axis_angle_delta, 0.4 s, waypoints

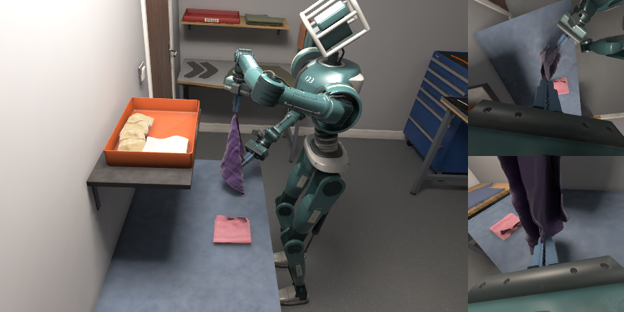R 348 25 120, 68 61 -41, 66 -75 -1, 2. L 395 52 413, 8 4 -100, -88 47 -5, 2. Base. Camera 463 1308 1028, -5 -83 -56, -100 2 6

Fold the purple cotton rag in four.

right position: 0.0 -0.3 0.1; rotation: -0.17 0.00 0.99 1.5; gripper: 0.0
left position: 0.0 0.1 0.0; rotation: -1.00 -0.02 0.09 0.2; gripper: 0.0
base: 0.0 0.0 0.0
